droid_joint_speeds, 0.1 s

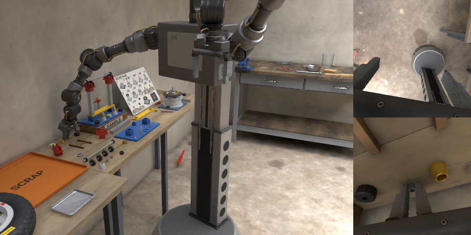R joints 62 55 -118 64 -39 -19 6, 434 -658 16, 7 -41 -91, 98 17 0, 12. L joints -27 139 38 112 -72 39 146, 449 374 541, 0 0 -100, 0 -100 0, 110. Torso joints 904. Base. Camera 1303 971 785, -71 -62 -35, -66 75 0

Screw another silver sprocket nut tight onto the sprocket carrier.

[0.42, 0.36, 0.10, 0.61, -0.44, -0.23, 0.03, 1.00, 0.00, 0.00, 0.00, 0.00, 0.00, 0.00, 0.00, 0.00, 0.000, 0.000, 0.000, 0.00]
